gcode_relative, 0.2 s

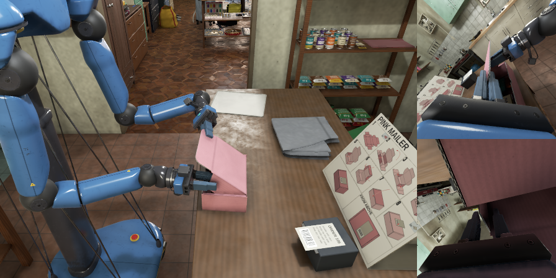R 529 -102 921, 100 -8 0, 8 99 8, 30. L 498 70 986, 20 -97 -17, -60 1 -80, 6. Base. Camera 583 -805 1571, -8 82 -56, 100 8 -2

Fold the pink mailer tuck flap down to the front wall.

T1 G91 G1 X-28.5 Y-7.7 Z1.3
T2 G91 G1 X0.0 Y0.0 Z0.0 A0.0 B0.0 C0.0 S0.0
